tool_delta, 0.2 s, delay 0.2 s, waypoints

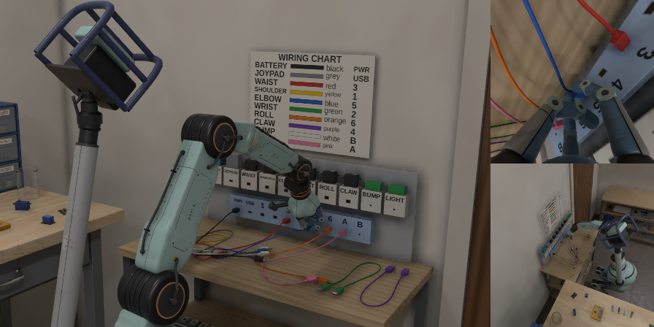R 203 579 1703, 24 86 46, 48 -51 71, 17, tips 0 28 102, 11 0 145, -10 0 145. Base. Camera 652, 0 22 98, 100 -1 0

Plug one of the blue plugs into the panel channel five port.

R501513505499500500516t500500498i500517503m497521505 B500500500
